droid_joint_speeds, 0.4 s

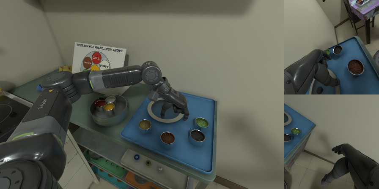R joints 105 58 -71 127 -101 96 -114, 405 -207 233, 0 0 -100, 100 0 0, 96, tips 15 -12 123, 21 106 124, 4 106 125, -13 107 122, -28 104 102. L joints 88 55 -81 106 98 -60 -15, 463 156 96, 0 0 -100, -43 90 0, 51, tips 14 -1 124, 15 -91 125, 6 -44 74, -10 -40 66, -22 -40 59. Torso joints 293. Base. Camera 85 50 498, 65 46 -60, 56 -83 -2

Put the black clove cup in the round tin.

[0.01, 0.00, 0.00, 0.00, 0.01, 0.01, 0.00, 0.00, 0.000, 0.000, 0.000, 0.000, 0.000, 0.000, 0.000, 0.000, 0.000, 0.000, 0.000, 0.000, 0.000, 0.000, 0.000, 0.05, -0.54, -0.14, -0.09, -0.31, 0.11, 0.49, 0.46, 0.000, 0.000, 0.000, 0.000, 0.000, 0.000, 0.000, 0.000, 0.000, 0.000, 0.000, 0.000, 0.000, 0.000, 0.000, -0.002, 0.000, 0.000, 0.000]
